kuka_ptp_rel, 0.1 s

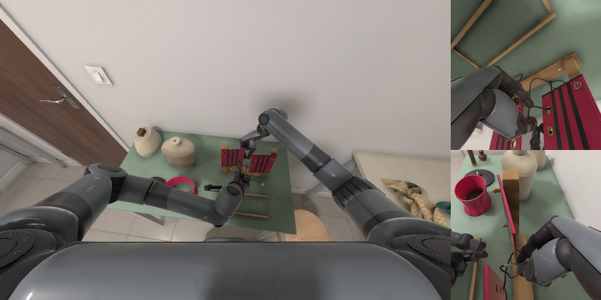R joints 30 33 -35 89 71 -82 -8, 505 -102 964, -52 2 -85, 52 80 -30, 0, tips 16 38 123, 24 52 124, 6 45 64, -14 43 57. L joints 43 31 -101 109 -15 -64 -59, 430 -68 962, 96 -22 -15, 21 30 93, 5, tips 17 -31 123, 25 -62 125, 6 -44 75, -13 -40 67. Torso joints 832. Head 0 56. Camera 120 0 1576, 56 0 -83, 0 -100 0

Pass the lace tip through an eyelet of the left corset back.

R: PTP_REL {A1 -0.08, A2 0.05, A3 0.00, A4 0.22, A5 -0.06, A6 -0.01, A7 0.12}
L: PTP_REL {A1 0.41, A2 -0.65, A3 0.42, A4 -1.03, A5 0.70, A6 0.52, A7 -0.23}
L: GRIP(5.4)
